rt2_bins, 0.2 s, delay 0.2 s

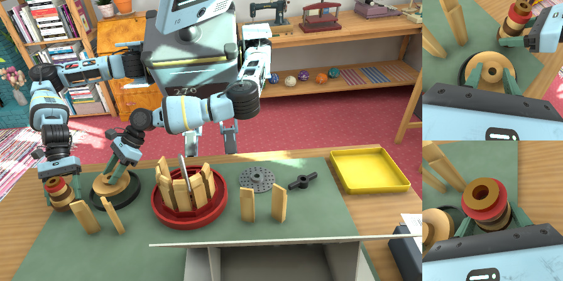R 600 -381 57, 73 22 -65, 29 -96 0, 71. L 537 -247 83, 49 -59 -64, -77 -64 -1, 44. Base. Camera 1116 170 644, -79 -11 -60, -6 99 -12

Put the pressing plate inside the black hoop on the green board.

0 128 128 128 128 128 128 112 128 128 116 128 128 128 176 128 128 128
